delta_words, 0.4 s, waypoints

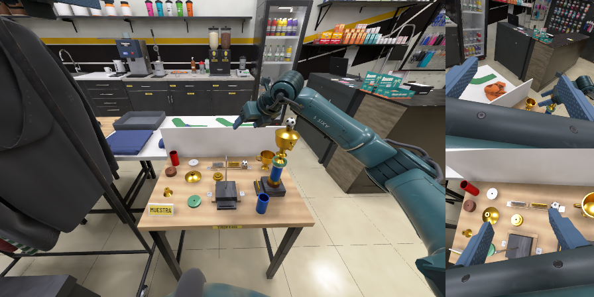R 85 242 494, -33 75 57, 92 12 38, 77. L -253 -76 423, 73 7 68, 68 3 -73, 110. Base. Camera 560, 0 57 82, 100 0 0

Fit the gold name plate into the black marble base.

R left 15 down 116 away 51 tipnear 6 cw 12 tipright 6 close 4 L right 0 tipaway 0 B500500500
